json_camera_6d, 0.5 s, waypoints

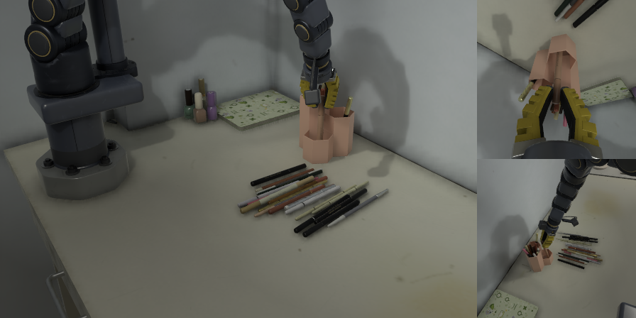R 154 -112 985, 19 61 77, -95 -9 31, 9. Camera 501, -4 -88 -47
{"arm": {"position": [0.154, -0.112, 0.985], "rotation": [-0.259, 0.789, -0.557, -0.947, -0.094, 0.308], "gripper": 0.009}}

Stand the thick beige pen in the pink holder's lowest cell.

{"arm": {"position": [0.153, -0.112, 0.984], "rotation": [-0.260, 0.789, -0.556, -0.947, -0.095, 0.309], "gripper": 0.022}}
